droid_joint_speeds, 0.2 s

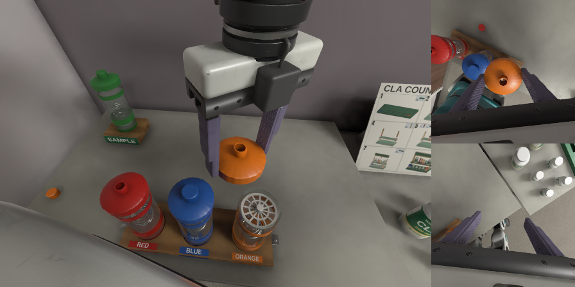R joints 114 66 -85 114 111 -110 82, 368 -309 276, 0 0 -100, -50 -86 0, 100. L joints 136 23 -105 112 131 -82 128, 324 58 281, 1 1 -100, 75 -66 0, 83. Torso joints 391. Base. Head 21 48. Camera 144 28 508, 63 24 -74, 36 -93 0

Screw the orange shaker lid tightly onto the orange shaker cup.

[0.00, -0.02, 0.00, -0.01, 0.00, 0.00, 0.01, 0.22, 0.27, -0.57, -0.08, -0.15, 0.38, 0.33, 1.41, 0.45, -0.001, 0.000, 0.000, 0.00, 0.00, 0.00]
